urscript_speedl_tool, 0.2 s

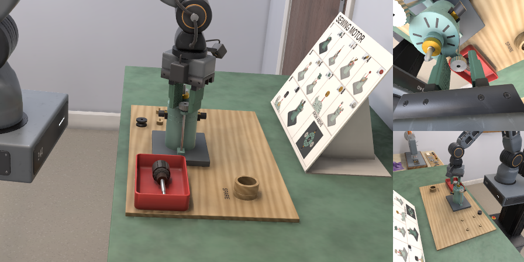R 17 469 1255, 0 100 0, 88 0 -47, 33. Base. Camera 1409, 3 39 92, 100 -8 0

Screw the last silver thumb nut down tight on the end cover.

speedl(in_tool([-0.001, 0.000, 0.001, -0.02, -0.01, -2.23]), a=5)
rq_move(166)
set_base([0.000, 0.000, 0.00])
